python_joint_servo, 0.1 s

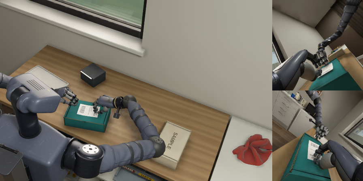R joints 65 40 -76 89 123 -49 -65, 521 -41 865, 0 38 -92, 0 92 38, 2, tips 15 40 124, 24 57 125, 6 57 125, -10 40 66, -21 39 59. L joints 85 51 -124 95 38 49 34, 498 89 890, 16 -80 -58, -11 56 -82, 7, tips 15 -35 123, 23 -57 124, 6 -57 125, -10 -43 56, -22 -41 51. Torso joints 634. Base. Camera -502 -553 2160, 68 21 -70, 36 -93 8
right.servo_j([1.141, 0.706, -1.334, 1.551, 2.147, -0.860, -1.133])
right.gripper.move(0.002)
right.move_thumb(0.015, 0.040, 0.124)
right.move_index(0.024, 0.057, 0.125)
right.move_middle(0.006, 0.057, 0.125)
right.move_ring(-0.010, 0.040, 0.066)
right.move_little(-0.021, 0.039, 0.059)
left.servo_j([1.489, 0.896, -2.160, 1.651, 0.658, 0.856, 0.602])
left.gripper.move(0.007)
left.move_thumb(0.015, -0.035, 0.123)
left.move_index(0.023, -0.057, 0.124)
left.move_middle(0.006, -0.057, 0.125)
left.move_ring(-0.010, -0.043, 0.056)
left.move_little(-0.022, -0.041, 0.051)
torso.move(0.634)
base.move(0.000, 0.000, 0.000)

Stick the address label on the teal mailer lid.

right.servo_j([1.157, 0.710, -1.345, 1.557, 2.128, -0.858, -1.105])
right.gripper.move(0.029)
right.move_thumb(0.013, 0.016, 0.126)
right.move_index(0.024, 0.060, 0.125)
right.move_middle(0.006, 0.060, 0.125)
right.move_ring(-0.010, 0.040, 0.065)
left.servo_j([1.557, 0.975, -2.182, 1.686, 0.594, 0.876, 0.684])
left.gripper.move(0.016)
left.move_thumb(0.015, -0.031, 0.124)
left.move_index(0.023, -0.063, 0.125)
left.move_middle(0.007, -0.064, 0.125)
left.move_ring(-0.010, -0.042, 0.060)
left.move_little(-0.022, -0.040, 0.054)
torso.move(0.631)
